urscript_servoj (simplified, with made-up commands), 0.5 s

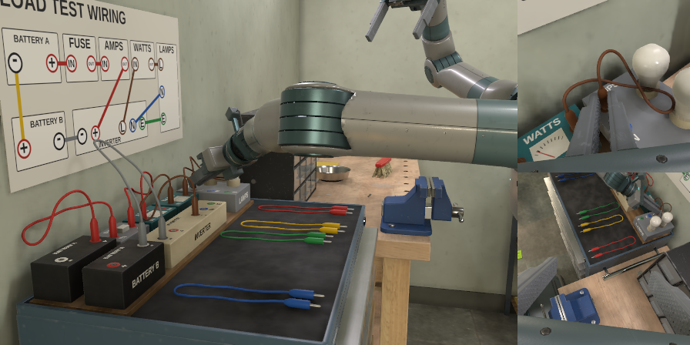R joints 116 66 -46 109 -49 105 -171, 390 -315 428, 33 55 -76, 86 -51 0, 128. L joints 97 23 -104 90 -139 37 68, 834 -30 80, 74 -45 -49, -52 -85 -1, 11. Torso joints 678. Base. Camera 363 1096 344, 26 -94 -20, -96 -27 -1
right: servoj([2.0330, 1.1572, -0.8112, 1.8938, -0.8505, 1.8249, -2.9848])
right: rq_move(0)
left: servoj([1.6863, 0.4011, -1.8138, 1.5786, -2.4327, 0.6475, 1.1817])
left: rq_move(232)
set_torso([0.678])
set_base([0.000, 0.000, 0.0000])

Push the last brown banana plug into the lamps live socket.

right: servoj([2.0334, 1.1528, -0.8130, 1.8851, -0.8536, 1.8284, -2.9877])
left: servoj([1.6905, 0.3913, -1.8365, 1.5649, -2.4247, 0.6313, 1.1892])
left: rq_move(255)
set_torso([0.676])
